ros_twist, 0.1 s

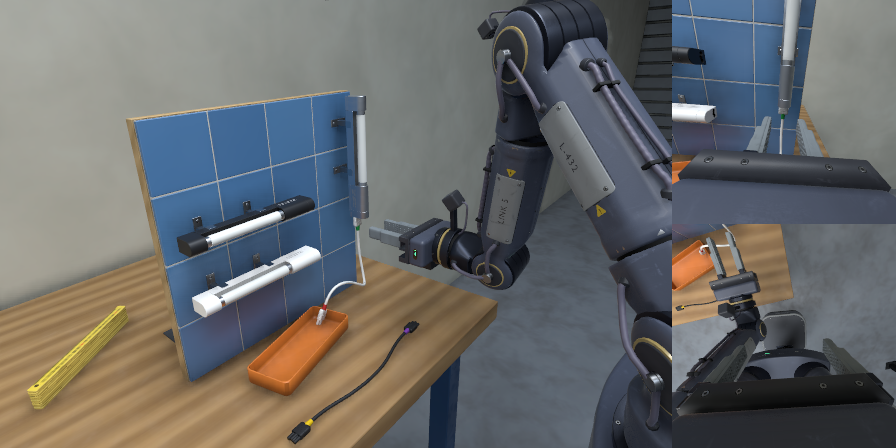R 375 -35 355, 0 0 -100, 0 -100 0, 110. L 567 93 165, 99 13 0, 13 -99 -1, 36. Camera 40 627 469, 73 -58 -36, -64 -77 -5

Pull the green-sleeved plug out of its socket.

right_twist: {linear: {x: 0.000, y: 0.000, z: 0.000}, angular: {x: 0.00, y: 0.00, z: 0.00}}
right_gripper: {position: 0.110}
left_twist: {linear: {x: 0.105, y: 0.019, z: 0.007}, angular: {x: 0.00, y: 0.00, z: 0.00}}
left_gripper: {position: 0.031}
